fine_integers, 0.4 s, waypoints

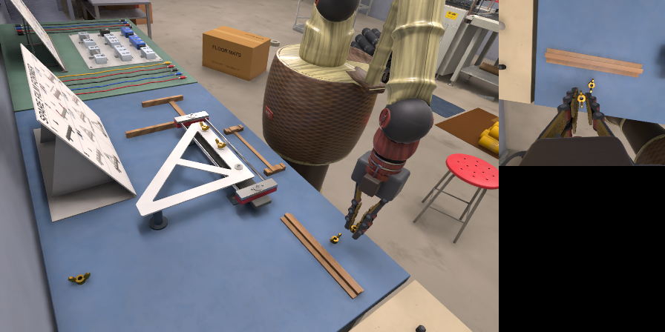R 239 554 75, 0 1 -100, 39 -92 -1, 14. Base. Camera 702 879 605, -36 -69 -63, -92 38 11
23908,55439,7520,-30688,-6239,-39,1424,0,0,0

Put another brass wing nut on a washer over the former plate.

28108,49183,12181,-26691,-16568,82,779,0,10,2
